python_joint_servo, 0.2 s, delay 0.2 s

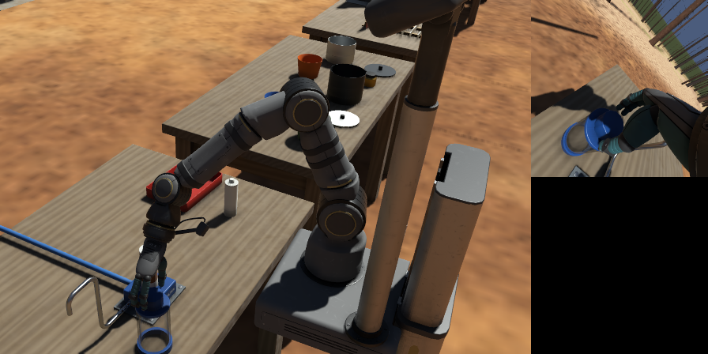R joints -13 17 19 115 46 37 -94, 364 285 159, 0 0 -100, 3 100 0, 58, tips 13 4 104, 18 75 106, 3 74 106. Torso joints 568. Base. Camera -116 993 1003, 28 -79 -55, -92 -38 7
arm.servo_j([-0.219, 0.305, 0.327, 2.014, 0.806, 0.642, -1.642])
arm.gripper.move(0.058)
arm.move_thumb(0.013, 0.004, 0.104)
arm.move_index(0.018, 0.075, 0.106)
arm.move_middle(0.003, 0.074, 0.106)
torso.move(0.568)
base.move(0.000, 0.000, 0.000)

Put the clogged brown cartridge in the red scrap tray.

arm.servo_j([-0.093, 0.126, 0.281, 2.111, 0.857, 0.659, -1.863])
arm.gripper.move(0.059)
arm.move_thumb(0.012, 0.003, 0.105)
arm.move_middle(0.003, 0.075, 0.106)
